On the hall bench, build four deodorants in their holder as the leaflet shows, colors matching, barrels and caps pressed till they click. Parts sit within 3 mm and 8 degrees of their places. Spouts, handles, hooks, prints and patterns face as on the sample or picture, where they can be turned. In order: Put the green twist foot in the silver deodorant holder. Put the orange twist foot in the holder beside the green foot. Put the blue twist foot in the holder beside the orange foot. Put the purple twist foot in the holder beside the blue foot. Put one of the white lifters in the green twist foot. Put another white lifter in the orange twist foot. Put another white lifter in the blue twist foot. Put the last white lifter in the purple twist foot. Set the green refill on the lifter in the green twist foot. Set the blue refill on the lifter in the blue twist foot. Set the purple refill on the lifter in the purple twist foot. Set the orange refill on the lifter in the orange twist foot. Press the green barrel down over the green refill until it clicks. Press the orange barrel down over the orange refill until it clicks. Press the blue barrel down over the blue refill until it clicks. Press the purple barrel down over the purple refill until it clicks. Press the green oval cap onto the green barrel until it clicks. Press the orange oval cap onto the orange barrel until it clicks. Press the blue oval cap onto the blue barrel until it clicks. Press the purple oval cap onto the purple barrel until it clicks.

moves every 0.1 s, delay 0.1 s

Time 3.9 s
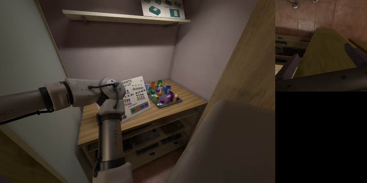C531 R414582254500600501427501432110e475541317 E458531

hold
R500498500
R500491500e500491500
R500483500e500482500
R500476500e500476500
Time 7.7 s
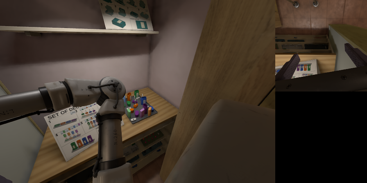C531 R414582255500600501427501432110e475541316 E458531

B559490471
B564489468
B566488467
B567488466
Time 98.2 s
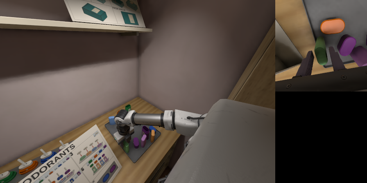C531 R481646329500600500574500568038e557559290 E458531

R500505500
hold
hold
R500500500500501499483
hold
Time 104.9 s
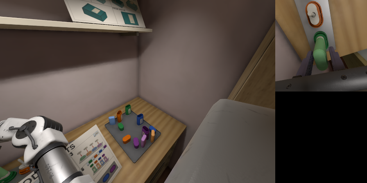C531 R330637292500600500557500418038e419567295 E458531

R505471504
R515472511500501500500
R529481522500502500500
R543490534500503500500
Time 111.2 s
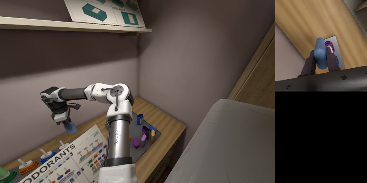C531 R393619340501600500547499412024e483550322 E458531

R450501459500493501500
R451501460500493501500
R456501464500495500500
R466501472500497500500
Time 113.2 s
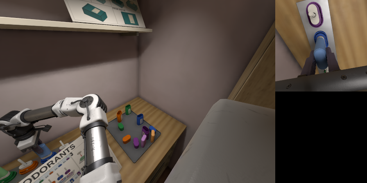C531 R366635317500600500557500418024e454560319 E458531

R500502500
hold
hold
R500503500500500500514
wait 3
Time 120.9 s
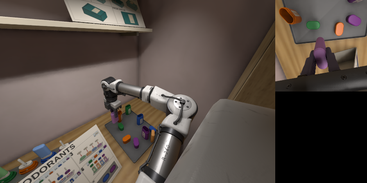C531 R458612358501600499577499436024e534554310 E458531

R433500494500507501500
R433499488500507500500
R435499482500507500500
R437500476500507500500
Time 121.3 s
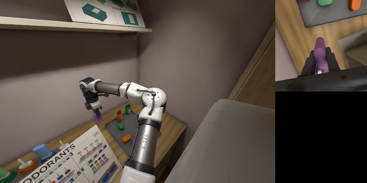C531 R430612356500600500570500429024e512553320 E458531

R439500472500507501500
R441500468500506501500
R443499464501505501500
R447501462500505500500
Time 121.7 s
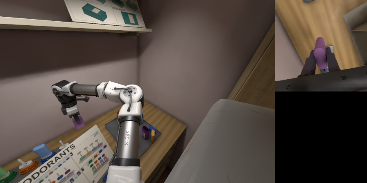C531 R405612345500600499562500422024e492551323 E458531

R452505463500504500500e458505499
R464513471500503500500e468510500
R479520483e482508500
R492518493e493507501
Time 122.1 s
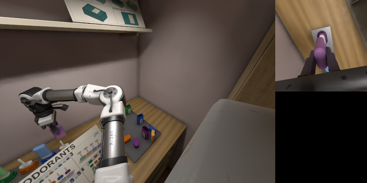C531 R385614331500600500558500418024e474553322 E458531

R499509498
hold
hold
hold
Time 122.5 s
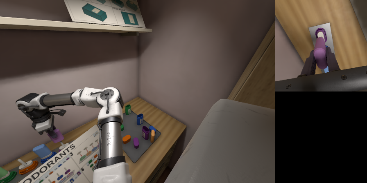C531 R383619329500600500557500418024e472554323 E458531

R500503501
R500507501
R500509500
R500511500
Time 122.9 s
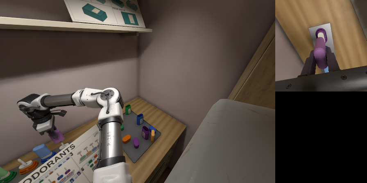C531 R383621329500600500558500418024e472555323 E458531

R500517500
R500523500
R500525500
R500523500
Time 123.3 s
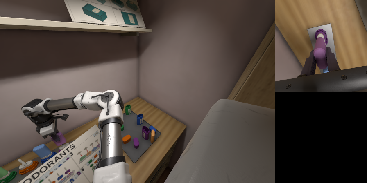C531 R383629329500600500557500418024e472558324 E458531

R501519500
R500513500
R500507500
hold
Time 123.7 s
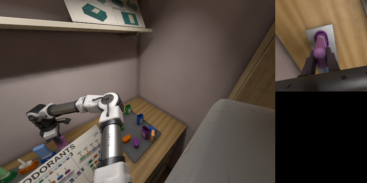C531 R383636329500600500558500418024e472562325 E458531

hold
R500502500500500500540
hold
hold
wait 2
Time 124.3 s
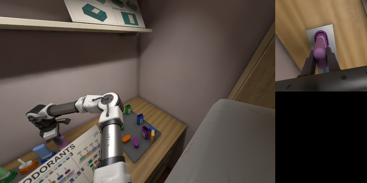C531 R383636329500600500558500418032e471562325 E458531

hold
R501499500
hold
R500493500
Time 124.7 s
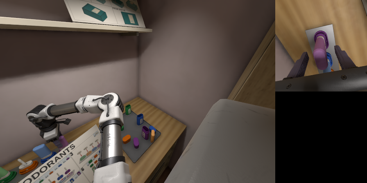C531 R383636329500600500558500418064e472562325 E458531

R500481500
R504473504500499500500
R512472511500496500500
R525480521499491500500
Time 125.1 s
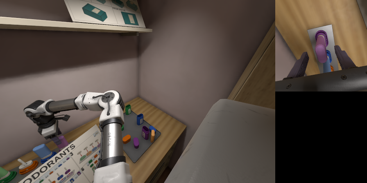C531 R384628330500600500559500419064e473559324 E458531

R538490533500485500500
R548497539500479500500
R554499538500475500500
R557500534500473500500
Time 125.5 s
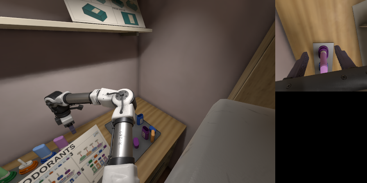C531 R401624343500600500576500435064e486557325 E458531

R559501530500471499500
R561501525500468499500
R563500520500466500500e552509490
R565500516501465500500e554510486
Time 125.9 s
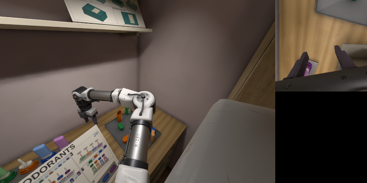C531 R426624355500600500596500474064e507559323 E458531

R565500512501464500500
R565500508500464499500
R566500504500464499500
R566501501500463499500
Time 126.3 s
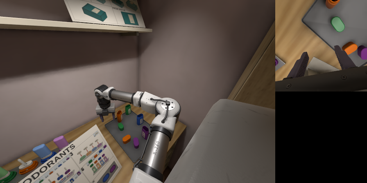C531 R453624359500600500597500524064e529563316 E458531

R566501498500464500500
R566500495500465500500
R566500492500466499500
R566500490500467499500
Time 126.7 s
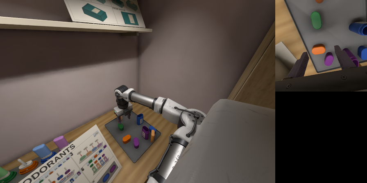C531 R481624358499600500573500569064e548566303 E458531

R565500488500469499500
R565500486500471499500
R564501484499474500500
R559505485499478500500
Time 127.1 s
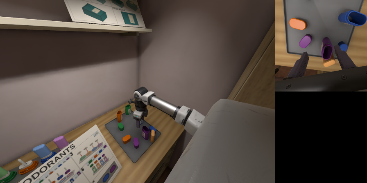C531 R508624353500600501537499593064e563569286 E458531

R549511487500483500500
R533518490500488499500
R516524495500494499500
R504521499
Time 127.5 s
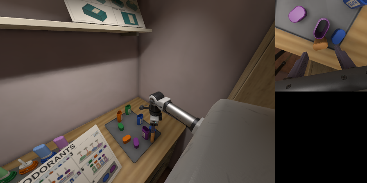C531 R525630348500600500516500599064e571573271 E458531

R500512500
R500503500
hold
hold
hold
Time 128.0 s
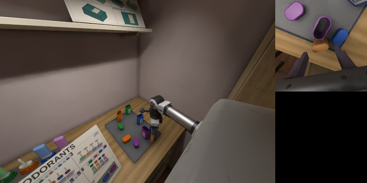C531 R526634348500600500515500599064e572576270 E458531

Re499490500
Re498479499
R500500500e497478500
R500508499e499490499
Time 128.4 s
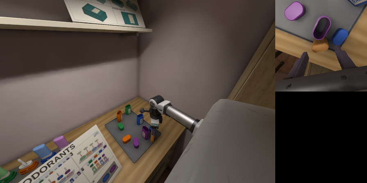C531 R526634348500600500515500599064e571571270 E458531

R500517497e501501498
R500526497e502510499
R500528499e501514502
R500524500e501513502
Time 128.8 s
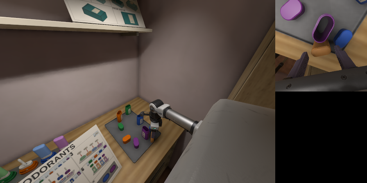C531 R526642347500600500515500599064e571570270 E458531

R500518500
R500509500
hold
R500500500
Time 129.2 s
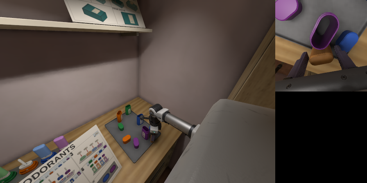C531 R526648347500600500515500599064e572575271 E458531

hold
R500500500500500500482
hold
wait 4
R500498500
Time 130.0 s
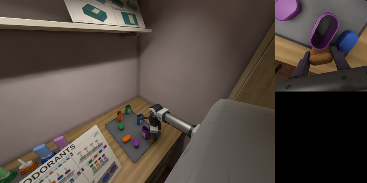C531 R526648347500600500515500599049e572575271 E458531

R500488500
R500473500
R501455500
R500441500e492450494
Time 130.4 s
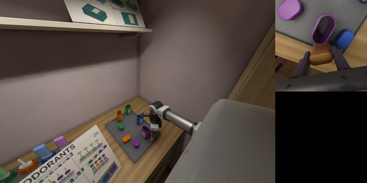C531 R526641347500600500515500599049e572572270 E458531

R495437502500501500500e487444497
R487441504500503500500e488465503
R474458508499504500500e491492516
R461475513500504500500e487498528
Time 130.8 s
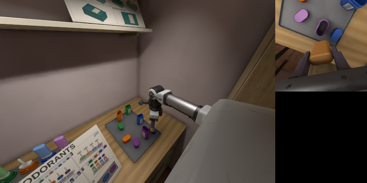C531 R523616348500600500518500598049e568554269 E458531

R448489517500505500500e480495537
R439496518500506500500e473492542
R434499516500507500500e470497545
R433500514500507501500e468502544
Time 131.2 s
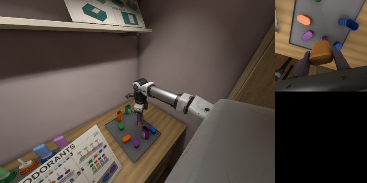C531 R500612355501600500525500597049e560552284 E458531

R433501511500507501500e465501541
R433500509500508500500
R432499506501509500500e460506538
R432500503501509501500e460512536
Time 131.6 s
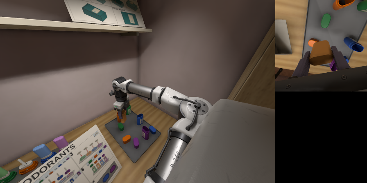C531 R472612359501600499536500593049e544552301 E458531

R433501499500509501500e456507532
R433500496500509500500e452499527
R433499492500509500500
R433499489500509501500
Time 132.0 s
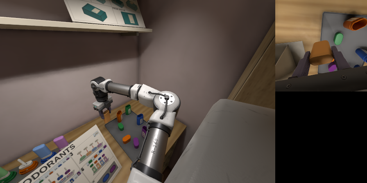C531 R444612358501600500548500588049e526554315 E458531

R434499485501510501500
R435499482501510500500
R436500478500509500500
R437500475500509501500
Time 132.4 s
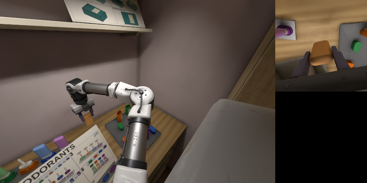C531 R417612352501600500560500580049e504553322 E458531

R439500471500509501500
R440499469500509500500
R441499466500508500500
R443500463500508500500
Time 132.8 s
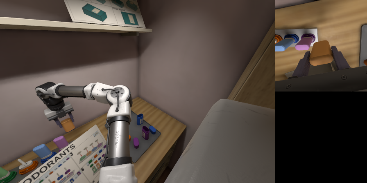C531 R391612340500600500570500571049e482552323 E458531

R445500461500508501500
R447499459500507501500
R449499456500506501500
R450500454500506500500
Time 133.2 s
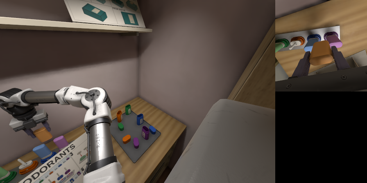C531 R368612323500600500577500563049e461553319 E458531

R454503456500505500500
R460508460500504500500
R474516473500503501500
R487520487
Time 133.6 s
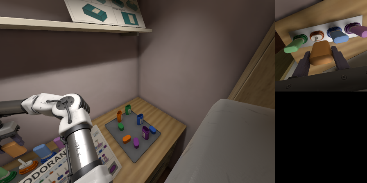C531 R350614306501600500581500558049e442554311 E458531

R496515497
R499506499500500500500
hold
hold
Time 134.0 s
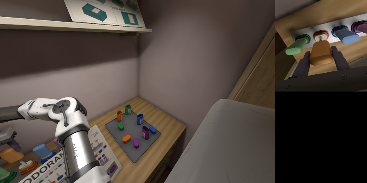C531 R348619304500600500582500557049e438557309 E458531

R500490501500498500500
R500482501500492500500
R500483500500476500500
R500491499500459500500
